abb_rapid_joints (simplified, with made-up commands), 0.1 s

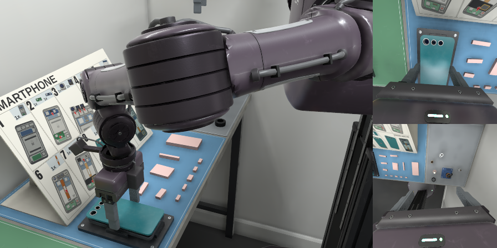R joints 1 141 26 122 -74 54 142, 364 -276 379, 0 0 -100, 0 -100 0, 110. L joints 94 47 -114 103 -69 -2 134, 456 222 42, 0 0 -100, -20 -98 0, 75. Torso joints 707. Base. Camera 234 730 548, 15 -86 -48, -99 -17 -1
T_ROB_R: MoveAbsJ [0.9,140.7,25.6,122.0,-73.5,54.0,142.4], v10, fine, tool0;
T_ROB_R: g_MoveTo 110.0;
T_ROB_L: MoveAbsJ [93.6,46.7,-113.9,102.6,-68.8,-2.4,133.7], v10, fine, tool0;
T_ROB_L: g_MoveTo 74.5;
Set_torso [707.3];
Set_base [0.0,0.0,0.0];

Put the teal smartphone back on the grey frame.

T_ROB_L: MoveAbsJ [93.2,46.5,-114.0,102.3,-68.4,-2.7,133.5], v20, fine, tool0;
T_ROB_L: g_MoveTo 71.7;
Set_base [0.0,-0.1,0.0];
